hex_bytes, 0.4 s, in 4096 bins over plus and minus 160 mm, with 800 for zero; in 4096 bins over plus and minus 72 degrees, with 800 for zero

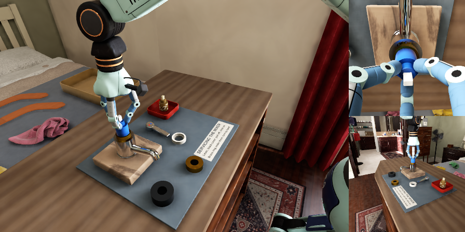R -161 333 454, -4 100 -3, -88 -5 -47, 20, tips 0 -16 146, 17 9 147, -16 10 147. Base. Camera 487, -2 58 81, 100 4 0

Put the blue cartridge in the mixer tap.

8017FA86D800800800F74800800800800800800800800800800800800
